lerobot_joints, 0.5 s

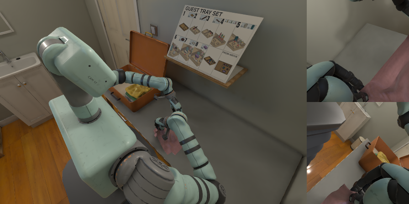R joints 33 31 -49 125 84 -86 9, 282 8 150, 0 8 -100, -2 100 8, 0, tips 13 40 101, 18 48 104, 4 45 103. L joints 56 41 -60 99 100 -63 -11, 429 24 148, 1 -5 -100, -7 100 -5, 0, tips 15 -37 102, 18 -48 105, 2 -47 105. Torso joints 328. Base. Camera 3 -339 836, 41 56 -72, 76 -64 -7
{"right_j1.pos": 33.3, "right_j2.pos": 31.1, "right_j3.pos": -49.3, "right_j4.pos": 125.3, "right_j5.pos": 83.6, "right_j6.pos": -85.9, "right_j7.pos": 9.5, "right_grip.pos": 0, "right_thumb_x.pos": 13.3, "right_thumb_y.pos": 40.0, "right_thumb_z.pos": 101.1, "right_index_x.pos": 18.1, "right_index_y.pos": 48.1, "right_index_z.pos": 104.5, "right_middle_x.pos": 4.3, "right_middle_y.pos": 44.6, "right_middle_z.pos": 103.3, "left_j1.pos": 55.7, "left_j2.pos": 40.7, "left_j3.pos": -59.9, "left_j4.pos": 98.7, "left_j5.pos": 100.2, "left_j6.pos": -63.2, "left_j7.pos": -11.2, "left_grip.pos": 0, "left_thumb_x.pos": 14.7, "left_thumb_y.pos": -36.9, "left_thumb_z.pos": 102.5, "left_index_x.pos": 17.9, "left_index_y.pos": -48.4, "left_index_z.pos": 105.3, "left_middle_x.pos": 2.4, "left_middle_y.pos": -46.7, "left_middle_z.pos": 104.5, "t1.pos": 328.2, "forward.pos": 0.0, "left.pos": 0.0, "turn_left.pos": 0.0}

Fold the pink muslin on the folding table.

{"right_j1.pos": 40.0, "right_j2.pos": 33.6, "right_j3.pos": -45.5, "right_j4.pos": 131.2, "right_j5.pos": 90.5, "right_j6.pos": -87.6, "right_j7.pos": 18.1, "right_grip.pos": 0, "right_thumb_x.pos": 18.0, "right_thumb_y.pos": 67.9, "right_thumb_z.pos": 82.1, "right_index_x.pos": 16.1, "right_index_y.pos": 24.2, "right_index_z.pos": 91.4, "right_middle_x.pos": 3.9, "right_middle_y.pos": 35.8, "right_middle_z.pos": 98.9, "left_j1.pos": 60.7, "left_j2.pos": 44.5, "left_j3.pos": -57.0, "left_j4.pos": 103.1, "left_j5.pos": 106.8, "left_j6.pos": -65.9, "left_j7.pos": -7.1, "left_grip.pos": 0, "left_thumb_x.pos": 18.9, "left_thumb_y.pos": -68.0, "left_thumb_z.pos": 82.0, "left_index_x.pos": 15.8, "left_index_y.pos": -22.6, "left_index_z.pos": 91.2, "left_middle_x.pos": 4.0, "left_middle_y.pos": -34.8, "left_middle_z.pos": 98.2, "t1.pos": 328.0, "forward.pos": 0.0, "left.pos": 0.0, "turn_left.pos": 0.0}
